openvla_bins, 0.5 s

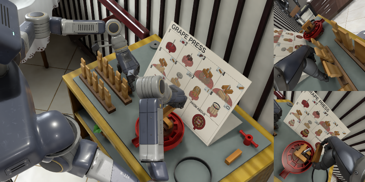R 107 61 1190, -1 67 74, 71 -53 48, 45, tips 15 7 124, 15 89 125, 6 45 63, -10 43 56, -22 42 50. L -46 -43 1482, 0 66 75, -54 -63 56, 66, tips 15 9 124, 15 -101 125, 6 -43 74, -10 -40 66, -21 -39 60. Base. Camera 1143, 0 -66 -75

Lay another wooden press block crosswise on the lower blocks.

125 159 170 128 149 152 79 128 128 128 128 128 128 128 128 128 128 128 128 128 128 128 128 128 128 128 128 128 175 128 128 128 128 128 128 128 128 128 128 128 128 128 128 128 128 128 128
